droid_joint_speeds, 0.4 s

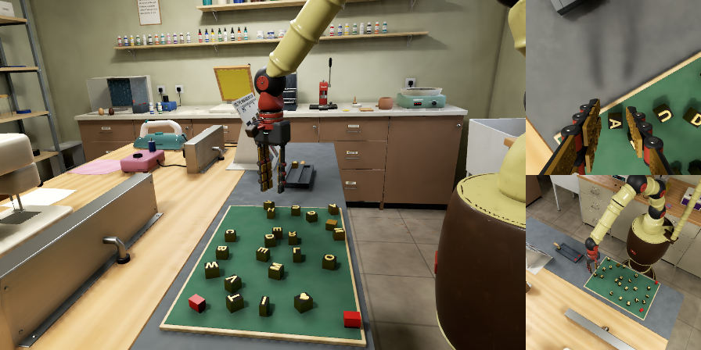R joints 3 24 27 89 0 41 97, 624 -30 76, 0 0 -100, -98 18 0, 36. Torso joints 255. Base. Camera 245 772 400, 43 -84 -32, -89 -45 -4

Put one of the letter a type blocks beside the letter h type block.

[-0.01, -0.01, 0.01, 0.01, 0.01, -0.02, 0.00, 0.73, 0.000, 0.000, 0.000, 0.000]
